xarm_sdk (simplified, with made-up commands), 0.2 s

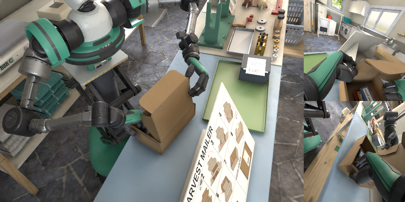R 472 -138 50, 26 6 -96, -19 98 1, 4, tips 16 33 124, 21 53 125, 5 52 124, -12 52 120, -27 53 109. L 536 68 157, 19 -85 -49, -98 -15 -12, 0, tips 15 -42 122, 21 -55 124, 4 -57 124, -13 -55 121, -28 -56 109. Base. Camera 938 -423 784, -54 42 -73, 68 72 -9
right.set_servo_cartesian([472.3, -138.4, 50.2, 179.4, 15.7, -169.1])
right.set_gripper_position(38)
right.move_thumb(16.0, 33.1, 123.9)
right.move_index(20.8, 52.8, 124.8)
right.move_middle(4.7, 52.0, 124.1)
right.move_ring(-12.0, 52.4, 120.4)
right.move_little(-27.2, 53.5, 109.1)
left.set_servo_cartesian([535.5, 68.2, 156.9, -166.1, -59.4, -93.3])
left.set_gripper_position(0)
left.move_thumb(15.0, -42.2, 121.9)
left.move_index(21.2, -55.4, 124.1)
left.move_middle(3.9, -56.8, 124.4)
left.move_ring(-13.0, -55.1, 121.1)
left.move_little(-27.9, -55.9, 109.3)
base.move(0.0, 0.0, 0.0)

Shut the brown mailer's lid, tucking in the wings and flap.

right.set_servo_cartesian([472.7, -136.6, 48.0, 179.2, 15.5, -169.0])
right.set_gripper_position(0)
right.move_thumb(15.9, 51.5, 117.6)
right.move_index(19.7, 44.3, 120.9)
right.move_middle(4.9, 45.8, 120.8)
right.move_ring(-12.0, 52.1, 120.3)
right.move_little(-27.1, 53.4, 109.1)
left.set_servo_cartesian([533.7, 58.6, 153.7, -167.2, -59.8, -92.8])
left.move_thumb(15.5, -51.6, 118.4)
left.move_index(20.2, -48.4, 121.6)
left.move_middle(4.4, -51.3, 122.4)
left.move_ring(-12.0, -52.0, 120.1)
left.move_little(-27.9, -55.8, 109.3)
base.move(-0.1, -0.1, 0.0)
